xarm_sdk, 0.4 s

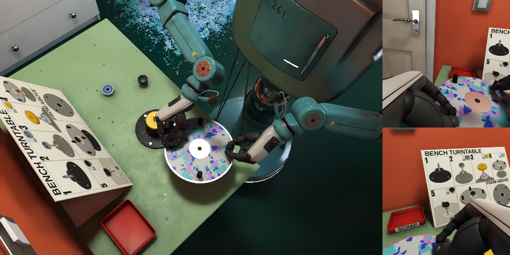R 478 -37 121, 44 52 -73, 77 -64 0, 2, tips 16 34 124, 17 57 126, 6 45 62. L 364 84 122, 34 -64 -69, -88 -47 0, 1, tips 15 -35 124, 17 -58 125, 6 -45 63. Base. Camera 666 201 899, -31 -28 -91, -73 68 4
right.set_servo_cartesian([478.0, -37.4, 121.5, 179.7, -43.0, 50.3])
right.set_gripper_position(16)
right.move_thumb(16.1, 34.4, 124.0)
right.move_index(17.0, 57.3, 125.7)
right.move_middle(6.5, 45.3, 62.5)
left.set_servo_cartesian([364.4, 84.2, 121.5, -179.7, -46.0, -62.4])
left.set_gripper_position(12)
left.move_thumb(15.4, -35.1, 124.3)
left.move_index(16.8, -58.1, 125.1)
left.move_middle(6.5, -44.8, 62.9)
base.move(0.0, 0.0, 0.0)

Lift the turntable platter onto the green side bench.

right.set_servo_cartesian([468.6, 8.9, 62.4, 179.8, -43.0, 50.4])
right.set_gripper_position(3)
right.move_thumb(18.8, 51.4, 118.0)
right.move_index(19.6, 37.6, 117.6)
right.move_middle(6.5, 45.3, 62.4)
left.set_servo_cartesian([357.0, 130.0, 63.0, -179.6, -46.1, -62.3])
left.set_gripper_position(0)
left.move_thumb(18.0, -53.7, 117.4)
left.move_index(18.9, -42.7, 118.9)
left.move_middle(6.5, -44.8, 62.8)
base.move(-0.2, 0.0, 0.0)
